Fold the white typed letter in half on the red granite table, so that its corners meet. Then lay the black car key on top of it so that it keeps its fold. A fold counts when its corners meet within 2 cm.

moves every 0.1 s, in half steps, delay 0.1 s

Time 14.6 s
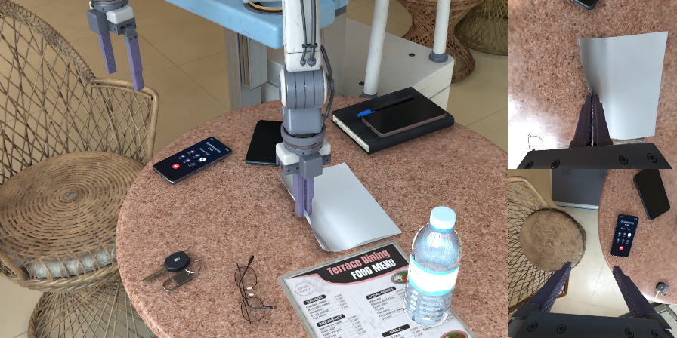C539 R437643499500600500570500428080e441534557 L518683449500600500593500536002e515551475

hold
hold
L500500500500500500540
L500500500500500500540
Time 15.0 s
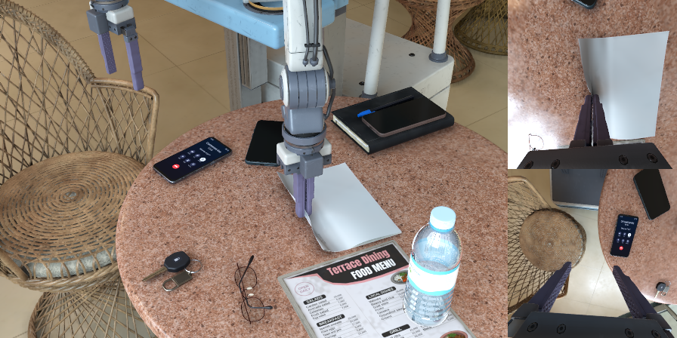C539 R437643499500600500570500428080e441534557 L518683449500600500593500536003e515551475

L500500500500500500531
hold
hold
hold
L500488500500502500500
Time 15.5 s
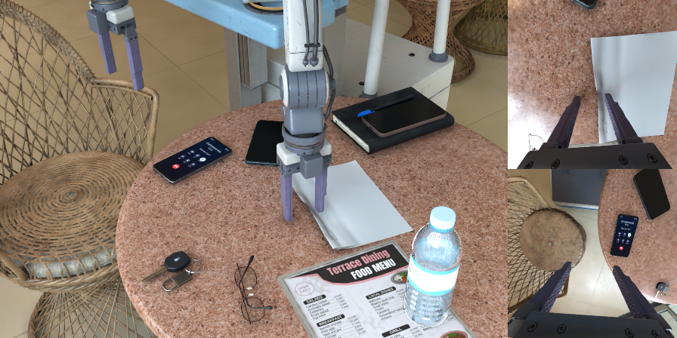C539 R437643499500600500570500428080e441534557 L518683449500600500593500536047e515551475

L500468500500504500500
L495450499500508500500
L484440493500514500500
L468444484500524500500
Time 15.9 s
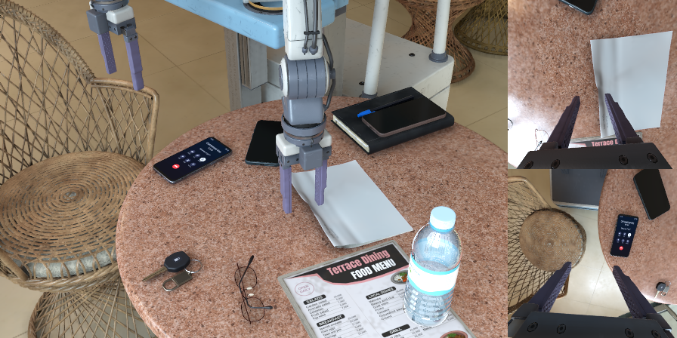C539 R437643499500600500570500428080e441534557 L517676448500600500595500532047e514545479

L450456473500536500500
L434468464500542500500
L421474458500544500500
L418480457500546500500
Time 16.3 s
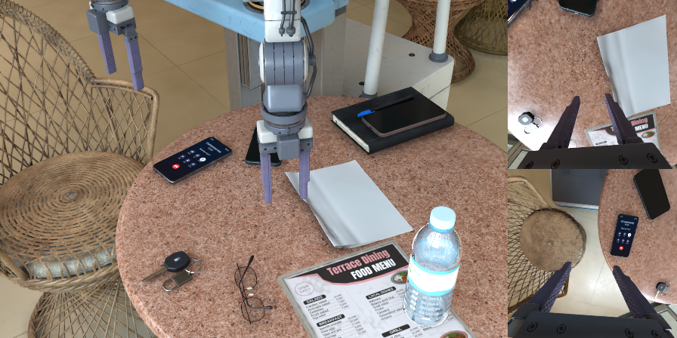C539 R437643499500600500570500428080e441534557 L507669443500600500600500509047e507543481

L423486459500546500500
L427494461500546500500
L426498459500546500500
L422502460500546500500
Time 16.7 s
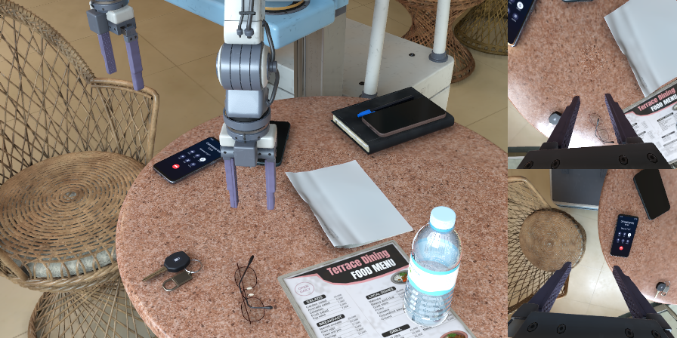C539 R437643499500600500570500428080e441534557 L494668435500600500598500481047e499545479

L421504458500546500500
L420502456501546502500
L420502456501546502500
L423504459500544500500
